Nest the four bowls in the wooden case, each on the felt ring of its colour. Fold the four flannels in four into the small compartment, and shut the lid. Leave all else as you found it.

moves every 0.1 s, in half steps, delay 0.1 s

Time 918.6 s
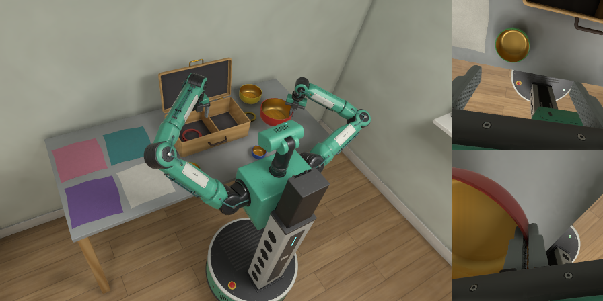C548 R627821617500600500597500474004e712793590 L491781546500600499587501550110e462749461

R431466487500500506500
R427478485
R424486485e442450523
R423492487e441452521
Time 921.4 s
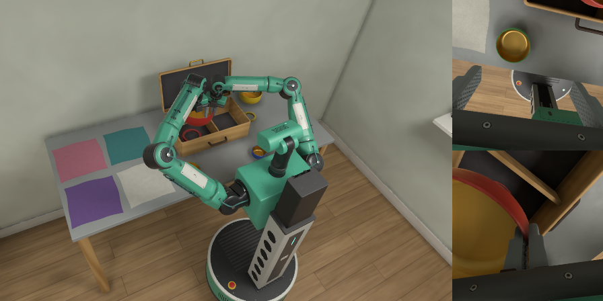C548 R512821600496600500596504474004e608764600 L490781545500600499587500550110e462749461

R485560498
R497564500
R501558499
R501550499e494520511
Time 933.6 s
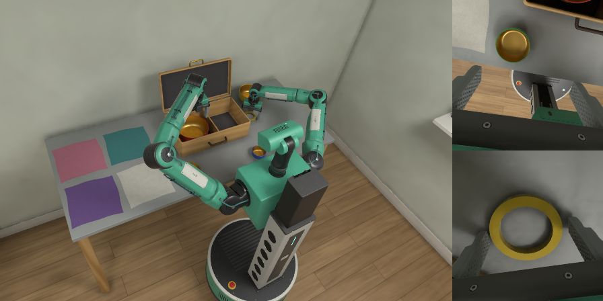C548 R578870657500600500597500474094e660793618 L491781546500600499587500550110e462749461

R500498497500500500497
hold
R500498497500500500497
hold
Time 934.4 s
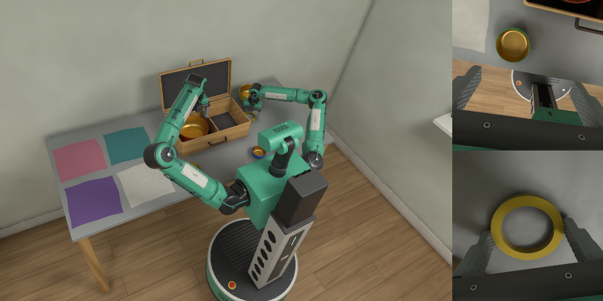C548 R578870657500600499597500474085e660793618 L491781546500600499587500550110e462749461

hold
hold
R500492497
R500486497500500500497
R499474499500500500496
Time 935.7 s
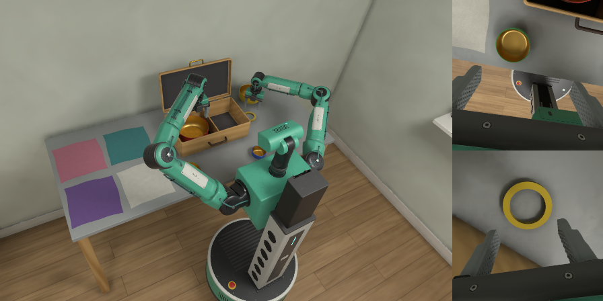C548 R578850657500600500597500474072e661785615 L491781545500600499587500550110e462749461

hold
R500498497500500500497
hold
R500498497503500500497
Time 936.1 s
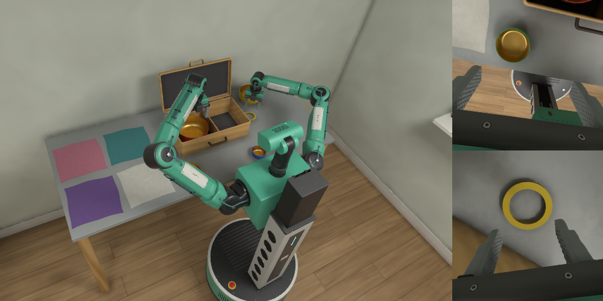C548 R578850657500600499597500474066e661785615 L491781546500600499587500550110e462749461

hold
R501498499500500500497
hold
R501498499500500500497
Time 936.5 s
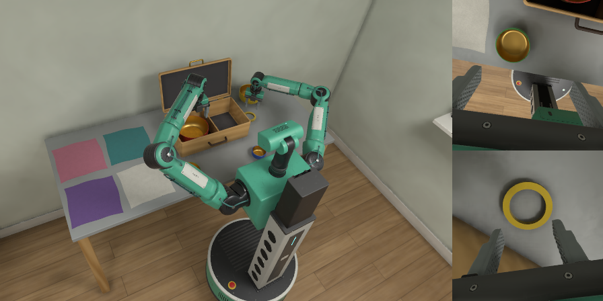C548 R578850657500600500597500474060e661785615 L491781546500600499587500550110e462749461

R500498497
R500498497500500500497
hold
R501498499500500500497
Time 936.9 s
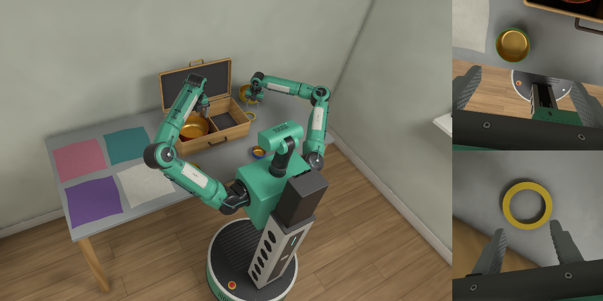C548 R578850657500600500597500474054e661785615 L491781546500600499587500550110e462749461

hold
R500498497500500500497
hold
R500498497500500500497
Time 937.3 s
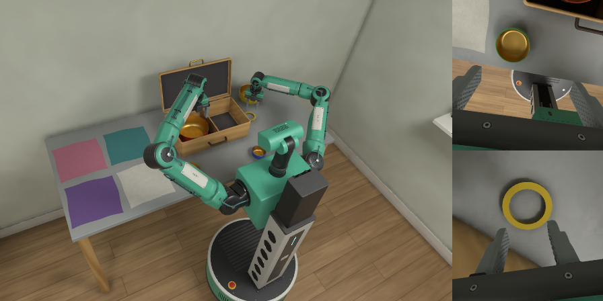C548 R578850657500600500597500474048e661785615 L491781546500600499587500550110e462749461

hold
R501498499501500501497
hold
R501498499500500500497
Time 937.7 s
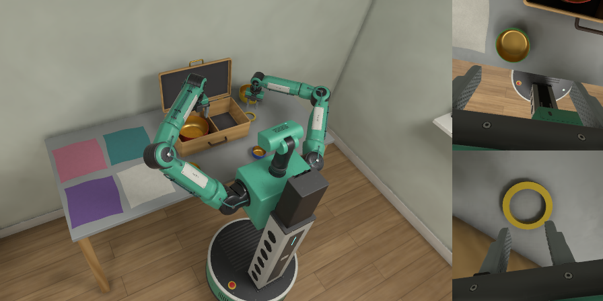C548 R578850657500600500597500474042e661785615 L491781546500600499587500550110e462749461

hold
R499498499500500500497
hold
R501498499500500500497
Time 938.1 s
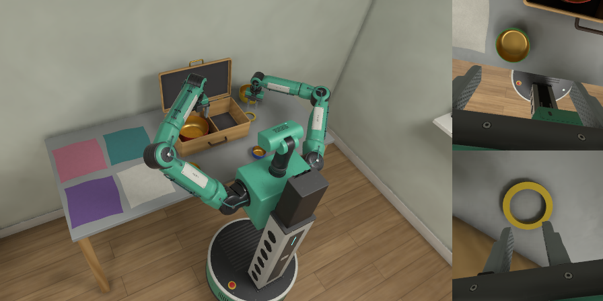C548 R577850657500600500597500474036e661785615 L491781546500600499587500550110e462749461

hold
R501498499500500500497
hold
R500498497500500500497
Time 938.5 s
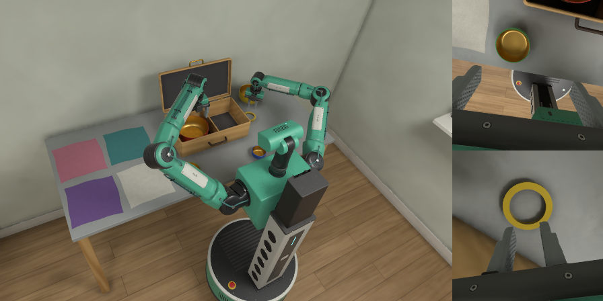C548 R578850657500600500597500474030e661785615 L491781546500600499587500550110e462749461

hold
R500498497500500500497
hold
R501498499501500499497
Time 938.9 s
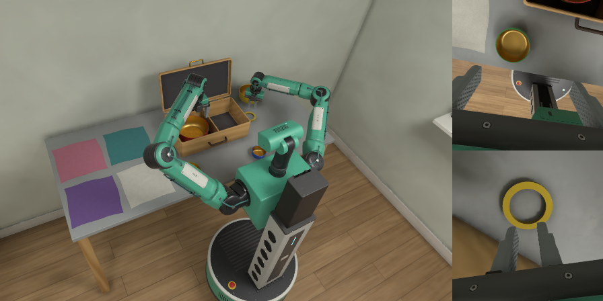C548 R578850657500600500597500474024e661785615 L491781546500600499587500550110e462749461

hold
R501498499500500500497
hold
hold
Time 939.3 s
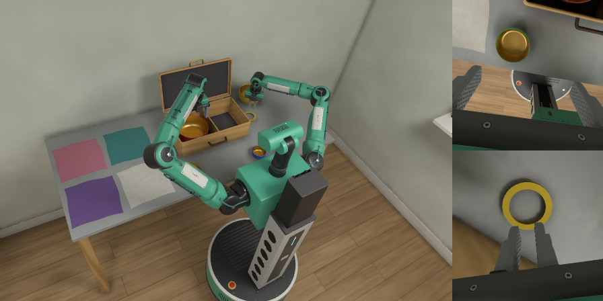C548 R578850657501600500597499474018e661785615 L491781546500600499587500550110e462749461

R500502497
R500508497501500501508
R501514499
R503522500500500500540
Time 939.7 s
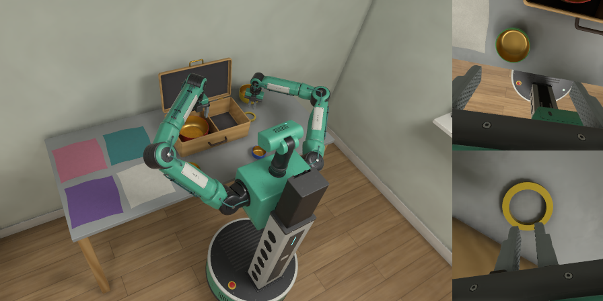C548 R578852657500600500597500474026e661786616 L491781546500600499587500550110e462749461

R503530500
R501534499500500500540
R501538499
R501538499500500500521
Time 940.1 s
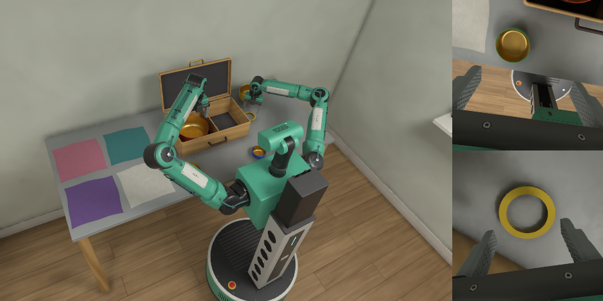C548 R578859657500600500597500474087e661789617 L491781546500600499587500550110e462749461

R501538499
R501534499e493510504
R501528499
R500518497
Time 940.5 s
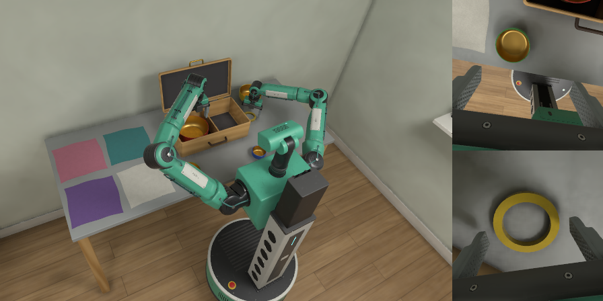C548 R578867657500600500597500474100e660792618 L491781546500600499587500550110e462749461

R501512499
R501506499
hold
hold
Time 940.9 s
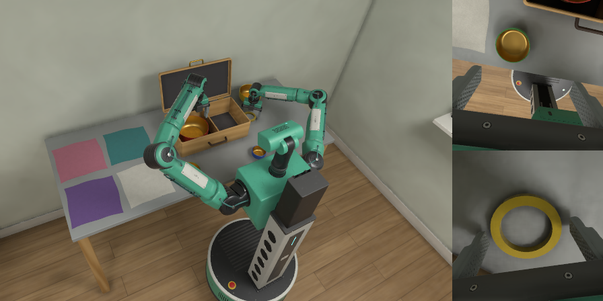C548 R578869657500600500597500474100e660792618 L491781546500600499587500550110e462749461

hold
R500500500
hold
R500502497
R500502497
R501504499
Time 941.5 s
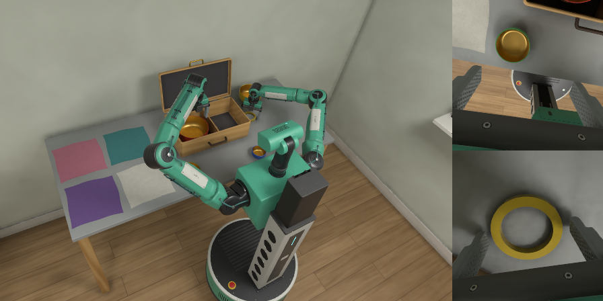C548 R578870657500600500597500474100e660793618 L491781546500600499587500550110e462749461

R501504499
R501504499
R501504499
R501504499
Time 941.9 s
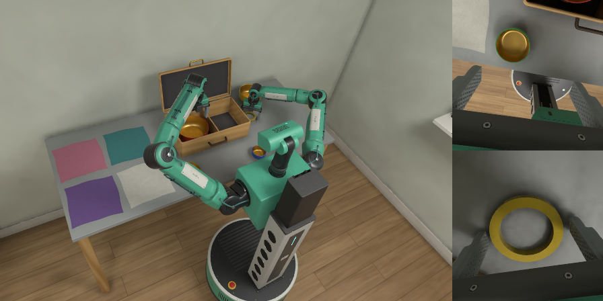C548 R578871657500600500597500474100e660793618 L491781546500600499587500550110e462749461

R500504497
R501498499
hold
hold
R500498497
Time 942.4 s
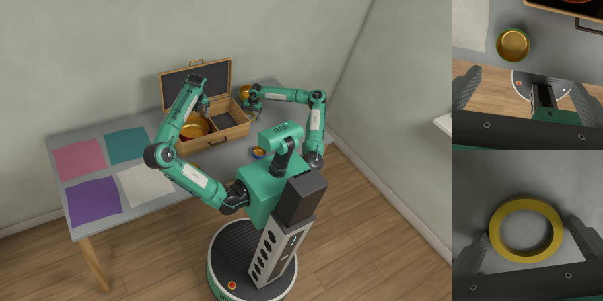C548 R578871657501600500597499474100e660793618 L491781546500600499587500550110e462749461

hold
hold
R500498497500500500497
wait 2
R500498500500500500497
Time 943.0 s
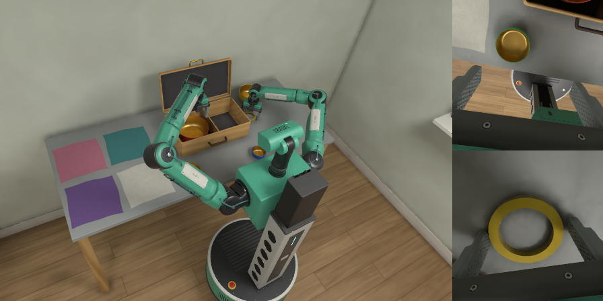C548 R578871657500600500597499474097e660793618 L491781546500600499587500550110e462749461

hold
R501498499501500501497
hold
R501498499500500500497
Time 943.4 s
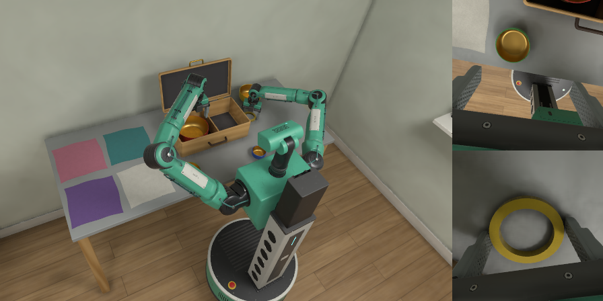C548 R578871657500600500597500474091e660794618 L491781546500600499587500550110e462749461

hold
R500498497500500500497
R500498497
R501498499500500500497
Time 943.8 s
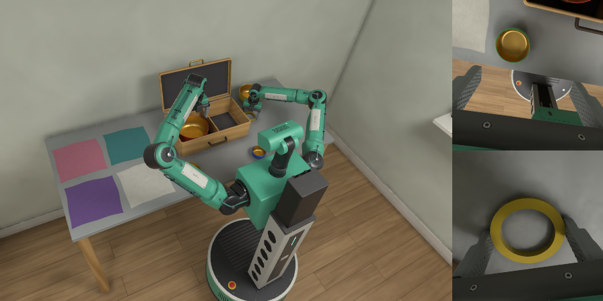C548 R578871657500600500597500475086e660794618 L491781546500600499587500550110e462749461

hold
hold
R500498497500500500497
hold
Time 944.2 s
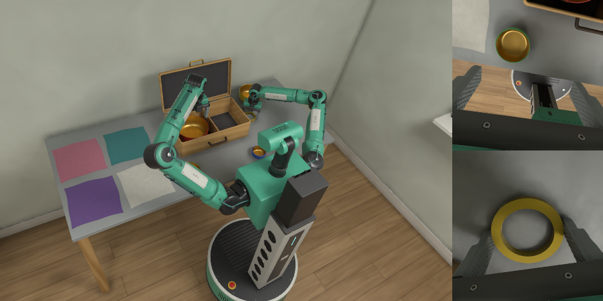C548 R578871657500600500597500474083e660794618 L491781546500600499587500550110e462749461

hold
R501492499500500500497
R501486499
R499476499
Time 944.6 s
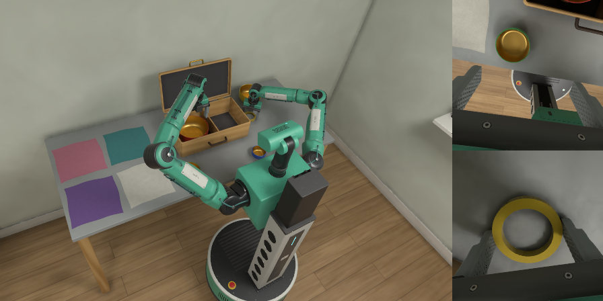C548 R578870657500600500597500474080e660793618 L491781546500600499587500550110e462749461

R499464499500500500497
R500452497
R500442497
R500432497500500500497
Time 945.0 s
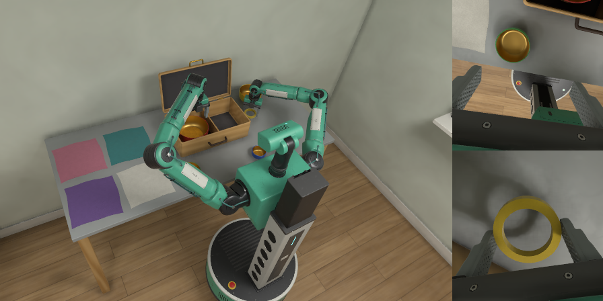C548 R578861657500600500597500474078e661790617 L491781546500600499587500550110e462749461

R499422496e496468490
R499416496e493462487
R496410496501500499497
R488412490
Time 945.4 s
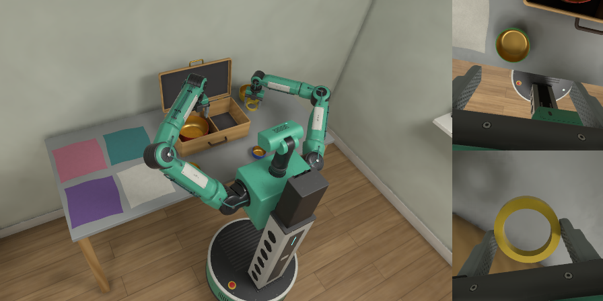C548 R577843657500600500597500474076e661782614 L491781546500600499587500550110e462749461

R475418482
R457434471500500500497
R441450462
R430472456e442476496
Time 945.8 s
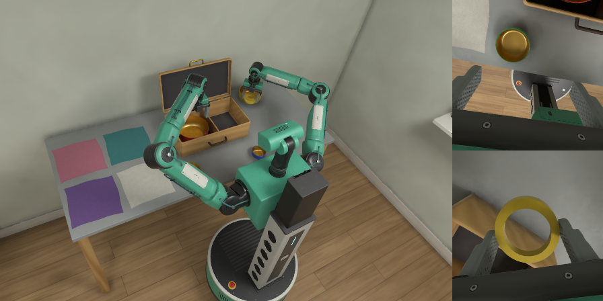C548 R568828651500600500597500475074e653776613 L491781546500600499587500550110e462749461

R426488454500500500497e436480496
R424496453e435488497
R424498453e435494497
R424498453500500500497e434494496
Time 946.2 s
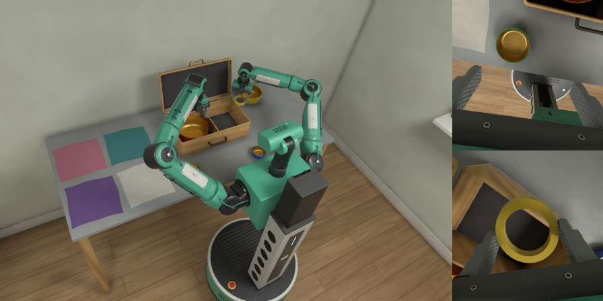C548 R551827641501600500597499474072e640772612 L491781546500600499587500550110e462749461

R424498453e431496493
R424498453e430498491
R424500453499500501497e430500488
R424498453e428500484
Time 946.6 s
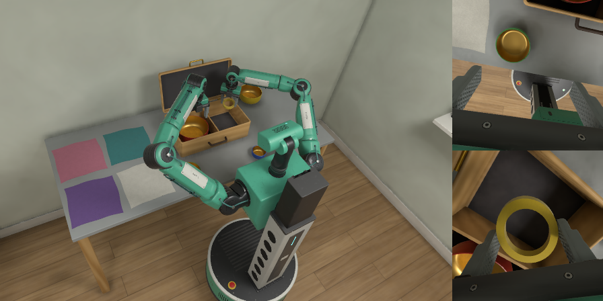C548 R534827631501600500597499474071e625771609 L491781545500600499587500550110e462749461

R424498453e427502483
R424498453501500501497e426504481
R427498453e426506478
R427500453e425508474
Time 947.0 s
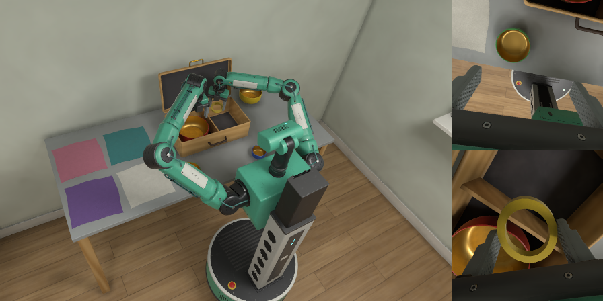C548 R517826621501600500597499474069e609771605 L491781545500600499587500550110e462749461

R426498454e423510470
R426498454500500500497e422514465
R426500454e421516461
R428510454
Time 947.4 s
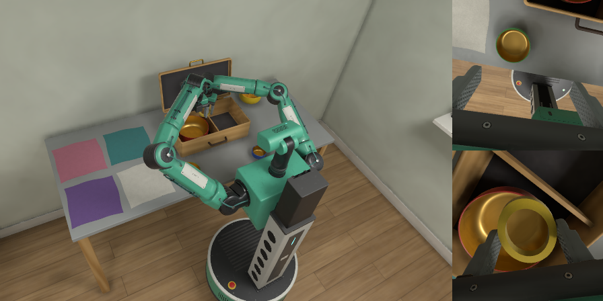C548 R502827612501600500597499474068e596772599 L491781545500600499587500550110e462749461

R434522457
R450544470500500503497
R470560482
R490564493
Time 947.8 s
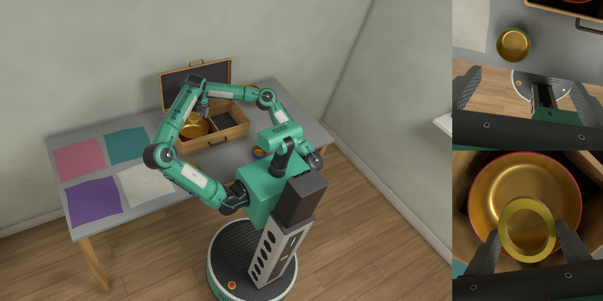C548 R488836604500600500597500474066e581780593 L490781545500600499587500550110e462749461

R500558497500500500500
R501544499
R501534499500500500497
R503522500
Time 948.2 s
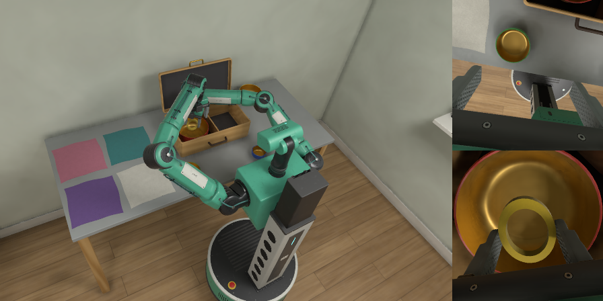C548 R487846604501600500597499474066e580784594 L491781545500600499587500550110e462749461

R504514499
R504506499
hold
hold
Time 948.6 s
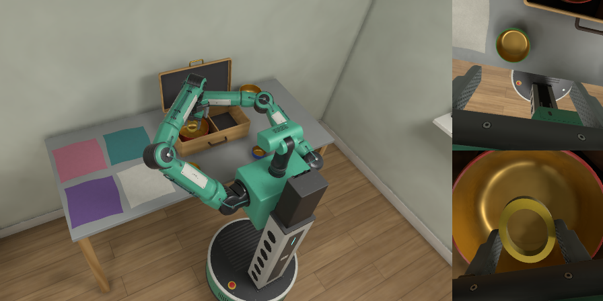C548 R487849604501600500597499474065e580785595 L491781545500600499587500550110e462749461

hold
R501498499501500501497
R501500499
R504504499500500500500
R504514499500500500496
R504524499500500500509
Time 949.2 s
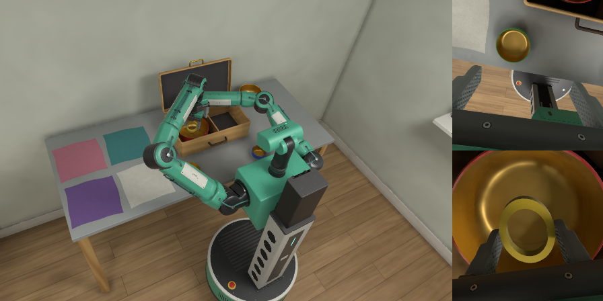C548 R487850604500600500597500474064e580786596 L491781545500600499587500550110e462749461

R504534499e493514501
R501542499
R501544499
R503538500
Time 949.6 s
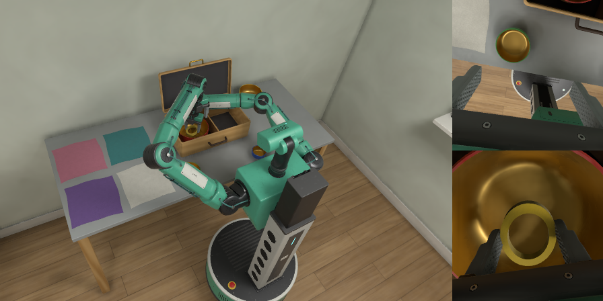C548 R487857604501600500597500474064e580788596 L491781545500600499587500550110e462749461

R503528500
R503518497
R503508497
hold
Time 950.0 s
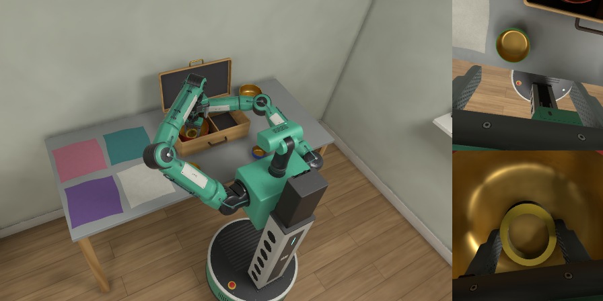C548 R488865604501600500597500474065e579792597 L491781545500600499587500550110e462749461

R503498500
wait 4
R504498499
hold
R503498500
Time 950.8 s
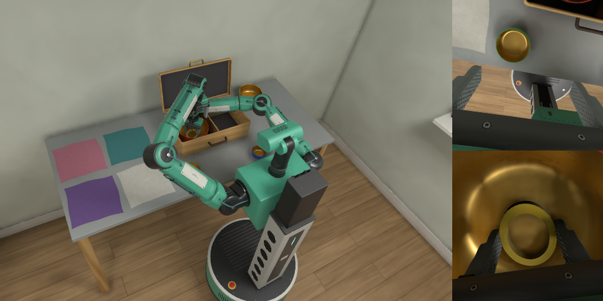C548 R488865604501600500597500474065e579792597 L491781545500600499587500550110e462749461

R503498500
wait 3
R503500500
R503502500
R503504500
hold
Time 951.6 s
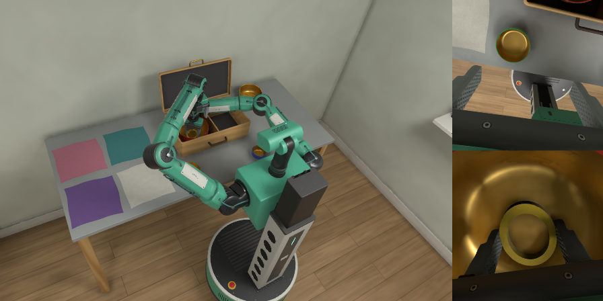C548 R488865604501600500597500474065e579792597 L491781545500600499587500550110e462749461

R503502497
R503504497
R503498500
hold
R501498499
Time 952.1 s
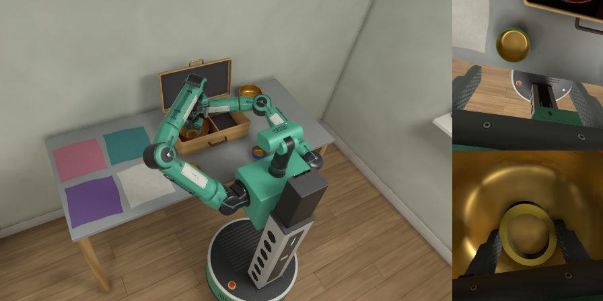C548 R488866604501600500597500474065e579793597 L491781545500600499587500550110e462749461

hold
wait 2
R503498500500500500510
hold
hold
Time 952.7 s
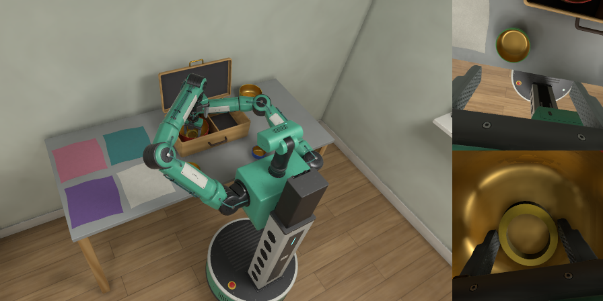C548 R488866604501600500597499474075e579793597 L491781545500600499587500550110e462749461

hold
R503498497499500501513
hold
R503496500500500500509
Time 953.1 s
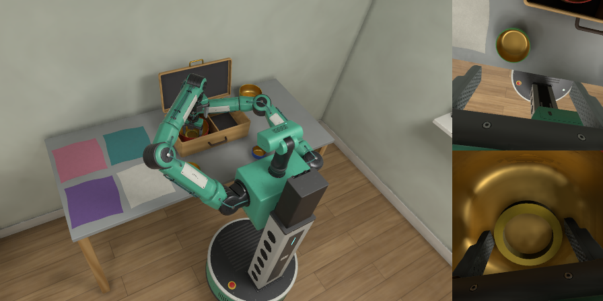C548 R488866604500600500597500474088e579793598 L491781545500600499587500550110e462749461

hold
hold
R503496500
hold
hold
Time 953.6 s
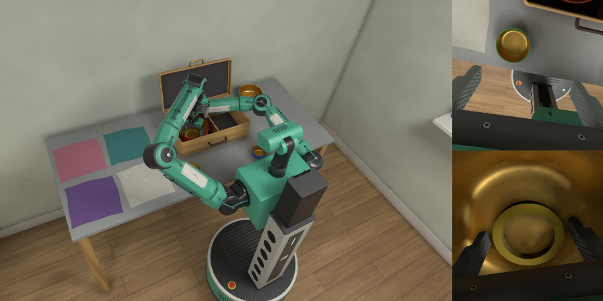C548 R488866604501600500597499474097e579792598 L491781545500600499587500550110e462749461

R503496497
hold
hold
hold
R503492500
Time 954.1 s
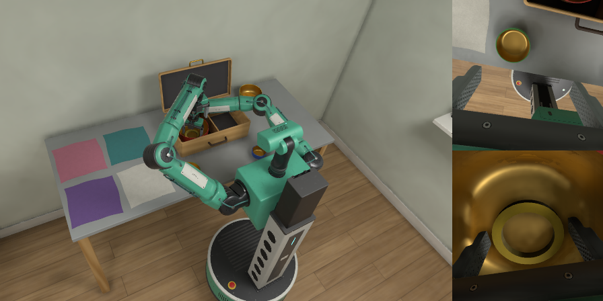C548 R488865604500600500597499474097e579792598 L491781545500600499587500550110e462749461

R503484500
R501472499
R501460499
R504446499
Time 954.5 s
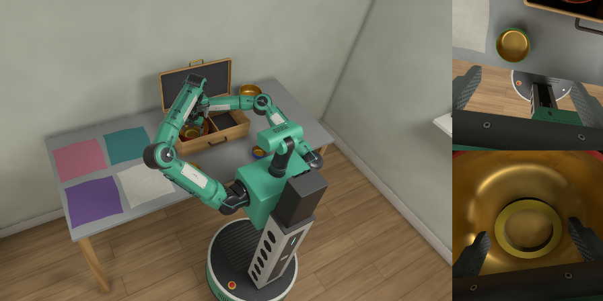C548 R488860604500600500597500474097e580790597 L491781545500600499587500550110e462749461

R504434499
R503422500
R504414502
R510410505
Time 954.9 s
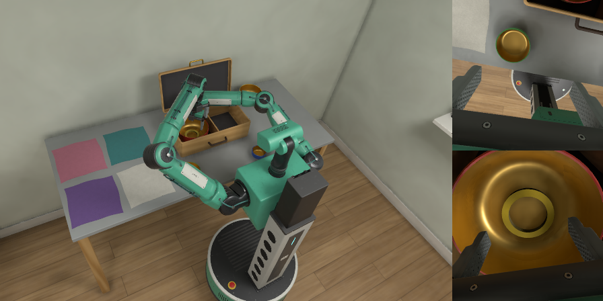C548 R488844604500600500597500474097e581783595 L491781545500600499587500550110e462749461

R521412511500502500495
R541428524500506500500e532462503
R561446537501510501494
R574470546500510500500
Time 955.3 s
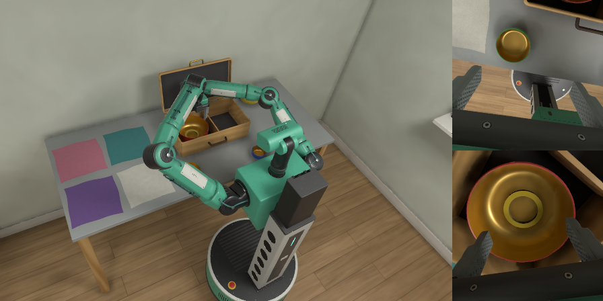C548 R496828609500600500595500470086e589774596 L491781545500600499587500550110e462749461

R580488549500510500495
R581498550500512500500
R580498549500512500495
R580498549500512500500e567494526
